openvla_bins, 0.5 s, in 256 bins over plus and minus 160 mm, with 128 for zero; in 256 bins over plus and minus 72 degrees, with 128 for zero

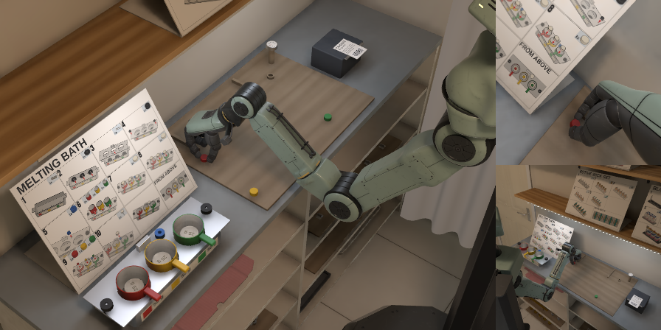R -117 -27 1951, 0 69 73, -89 -33 31, 6, tips 20 38 149, 21 74 150, 8 52 90, -14 48 79. Base. Camera 1422, 0 -69 -72

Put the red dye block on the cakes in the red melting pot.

128 114 111 128 128 128 0 128 131 127 129 125 127 128 128 123 128 128 125 128 128 128
